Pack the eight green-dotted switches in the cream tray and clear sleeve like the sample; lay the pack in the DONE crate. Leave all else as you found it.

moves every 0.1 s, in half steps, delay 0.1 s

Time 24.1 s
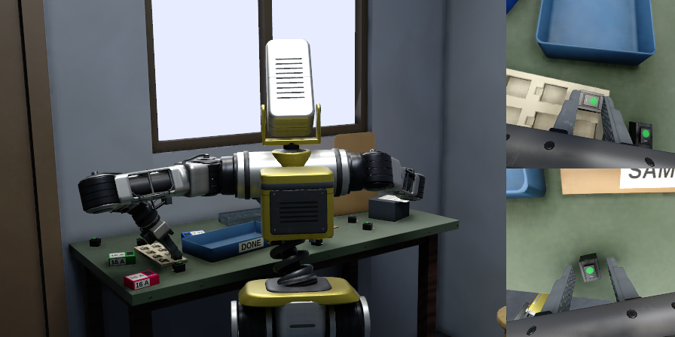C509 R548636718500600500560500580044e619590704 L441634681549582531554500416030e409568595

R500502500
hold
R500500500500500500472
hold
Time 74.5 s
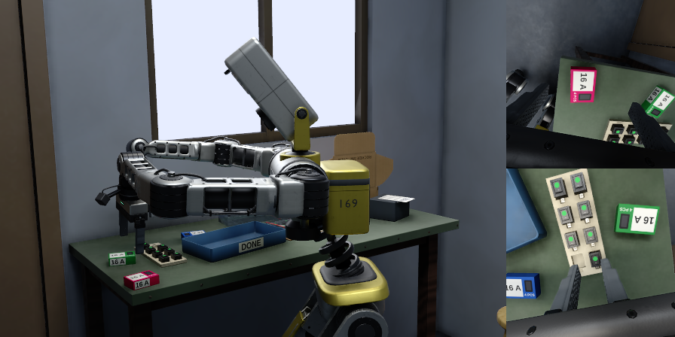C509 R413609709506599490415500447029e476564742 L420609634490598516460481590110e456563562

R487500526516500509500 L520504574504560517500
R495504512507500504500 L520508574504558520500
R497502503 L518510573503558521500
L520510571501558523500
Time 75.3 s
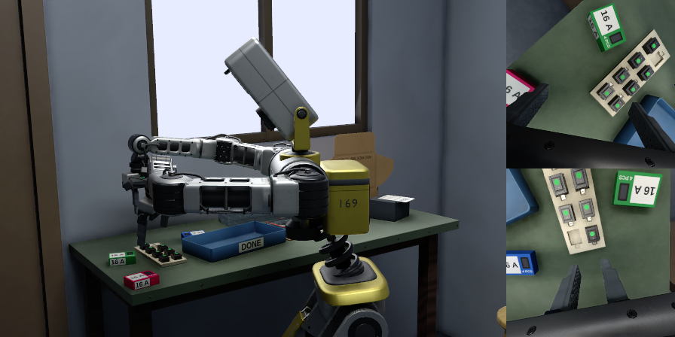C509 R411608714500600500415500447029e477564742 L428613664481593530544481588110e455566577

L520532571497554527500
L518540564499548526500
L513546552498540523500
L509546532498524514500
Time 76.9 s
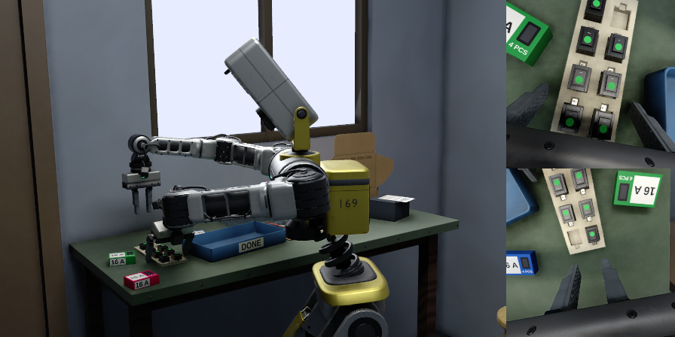C509 R411608714500600499415500447029e477564742 L433637684475588540585500553110e458578592

hold
L500500500500500500467
hold
hold
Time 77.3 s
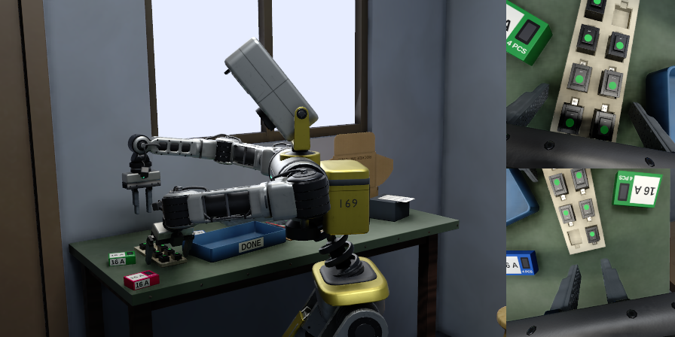C509 R411608714500600499415500447029e477564742 L433637684475588540585500553089e458578592

hold
hold
L500500500500500500493
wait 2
R510480501499512499522 L500480492500494500500
R521462503497528497500 L498462482500486500500
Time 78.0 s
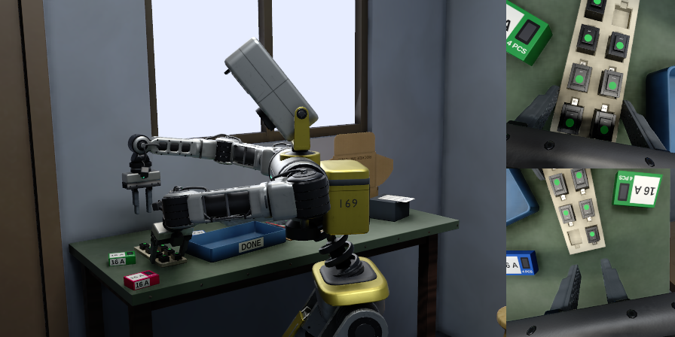C509 R411608714500600499415500448029e477564742 L433637684475588539585500553083e458578592

R534458504493546496500 L496454462501472501500
R541466505490558493500 L493462442500458500500
R546474506491564492500 L492470434500450500500
R548480506491564489500 L492476434500448500500
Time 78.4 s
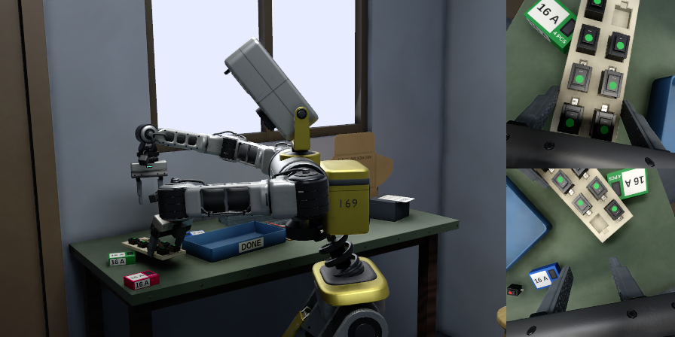C509 R419600715502600493402501482051e481562745 L431628674466588532569500572083e456572586

R547484504492564488500 L491482435500448500500
R546488506492566488500 L491488438500448500500
R547490504494566486500 L491490444500448500500
R548490506493564483500 L491492447500448500500
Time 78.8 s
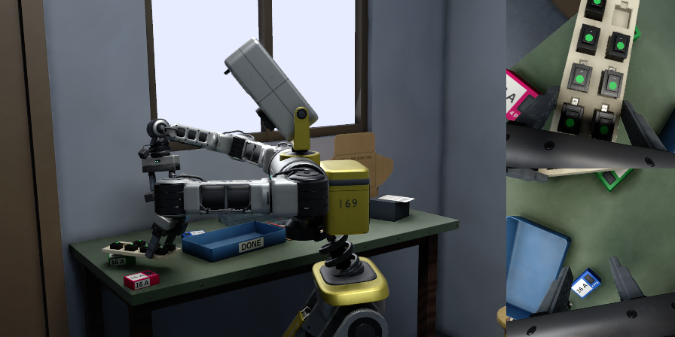C509 R430596717506599485407511535051e491563751 L429624659456588515531500595083e455568579

R547492504492564482500 L492494449500448500500e500504497
R546494506493564481500 L492498449500448500500
R546496506496564480500e542498516 L493500454500448500500
R547496504496562480500 L492500455500448500500
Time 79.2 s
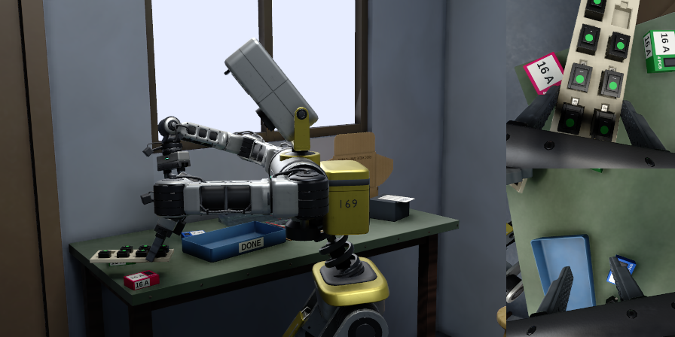C509 R439595718510597477431523569051e497564754 L428624650453588499498500600083e455568578

R548498506496562478500 L493500459499448501500
R548500506496562475500 L494502462499448501500
R546500506497562476500 L494502465500450500500
R546500506499562475500 L495502466500450500500
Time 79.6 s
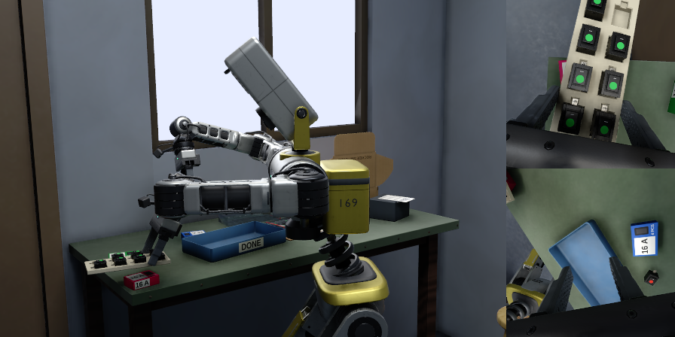C509 R449595719513594469474533591051e507564757 L426624641457588481459500591083e455569580

R547502504498562472500 L497502468499450501500
R547502504498560472500 L497504470499448501500e501490514
R547504504498560472500 L498504472500448500500e499474516
R547504507498558469500e530500503 L500502473500450500500e502468515
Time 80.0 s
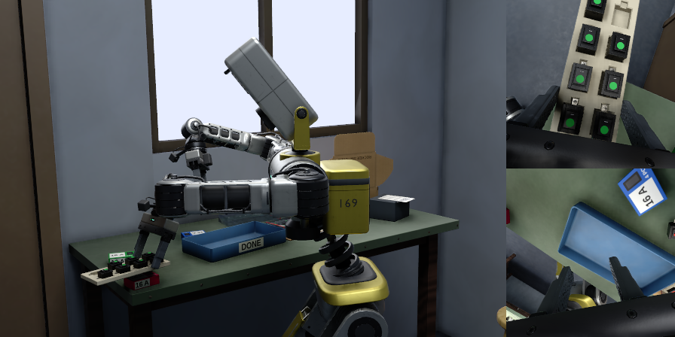C509 R459595720515591461524534591051e516566759 L425625634468588466428500569083e455569582

R547508507500558467500e544510502 L502502477500450500500e502476515
R548510506501558466500 L503504479499448501500e503490511
R548510506501558466500 L507500480499448501500e502492513
R547514504502554464500e547504496 L510500482500450500500e502490510
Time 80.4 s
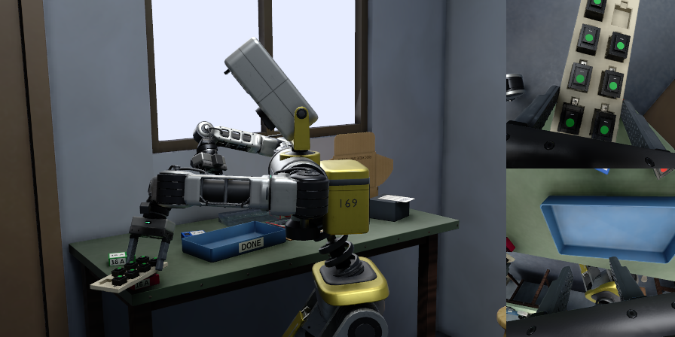C509 R471597721519586453571521567051e530567759 L426626628485588455405500532083e456564585

R541518505502548467500e541508496 L513500485500450500500e503482508
R534520504501542472500 L515500486500448500500e502490507
R526522504500530479500 L518498486499448501500e501496499
R517524502501518484500 L520502486499450501500e499500499
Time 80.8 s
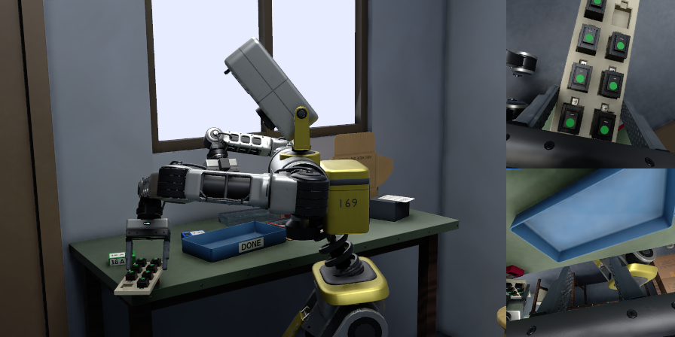C509 R478601722521583448590505543051e536568759 L429626626501588453400500498083e456562586

R507516501501510493500 L521504489500450500500e500494494
L522502490500448500500e499494489
L524502492500448500500
L524504492499450499500
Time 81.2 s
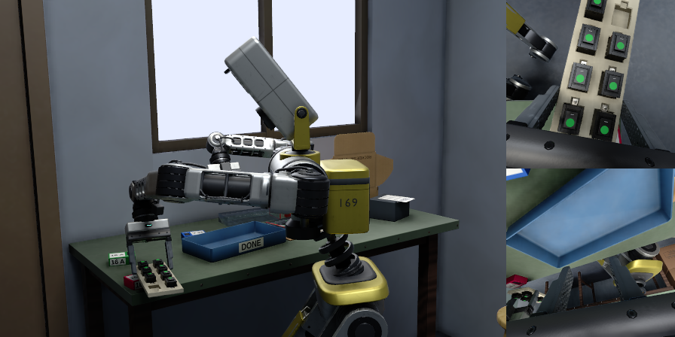C509 R480603722521582447593500537051e539568758 L434626623520588458410499456083e456561584

L519504493499450499500
L518502495500448500500
L515500498500448500500
L511496499500448500500
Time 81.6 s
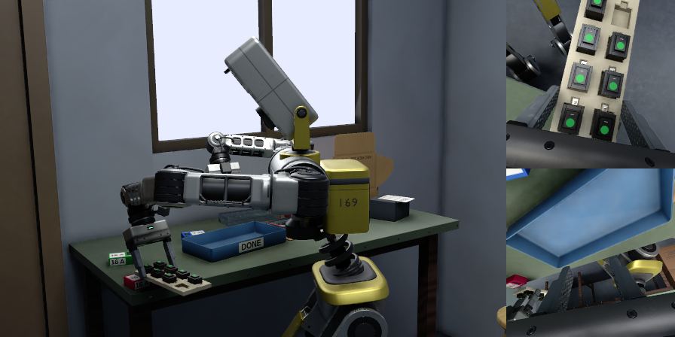C509 R480604722521582447593500537051e539568758 L438627622533588467430500429083e455563580

L503490503500448500500
L496486504501450499500
L489480506500450497500
L482472508499448499500
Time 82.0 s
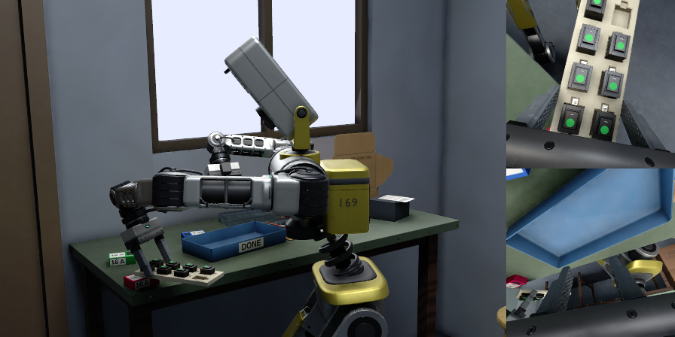C509 R480603722521582447593500537051e539568758 L438624623545588484467500406083e455564574

L476466508500452500500
L475464510500456500500
L479470508500466500500
L483478507500476500500
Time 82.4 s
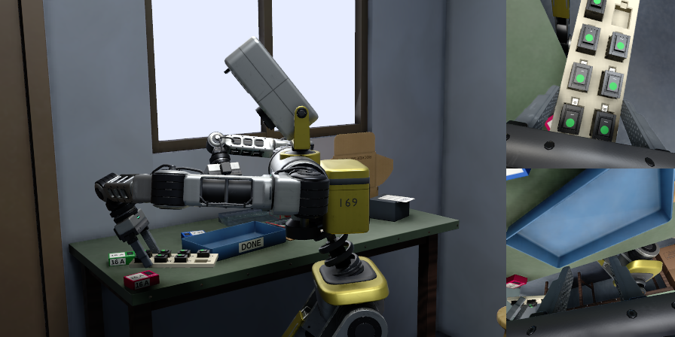C509 R480603722521582447593500537051e539568758 L433618625547588498496500400083e455562572

L492488503500488500500
L499496501500496500500
L500500500
hold
